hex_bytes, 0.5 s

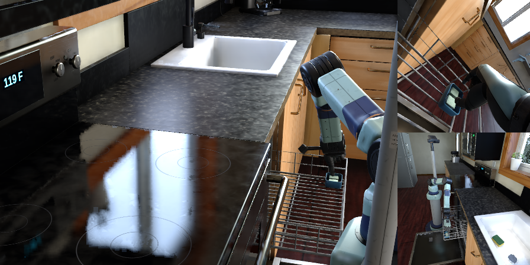R 499 839 1823, 25 94 24, 13 -28 95, 25, tips 16 18 125, 15 73 125, 7 43 74, -10 40 66, -22 39 60. Camera 1469, 0 36 93, 100 -1 0

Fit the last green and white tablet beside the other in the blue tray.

6DB87838A78C940830A0E7FB7D47FA80083B800800800800800800800800800800
